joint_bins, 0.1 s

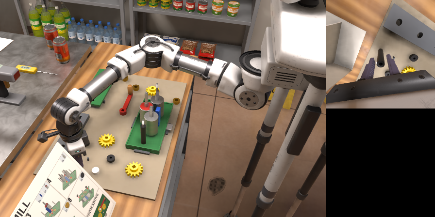R joints 15 98 -97 83 -81 84 27, 768 256 89, 0 0 -100, 64 -77 0, 34. Torso joints 677. Base. Camera 372 836 938, 14 -72 -68, -98 -22 3

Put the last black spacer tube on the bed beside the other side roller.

128 128 128 127 128 128 128 78 128 128 128 128
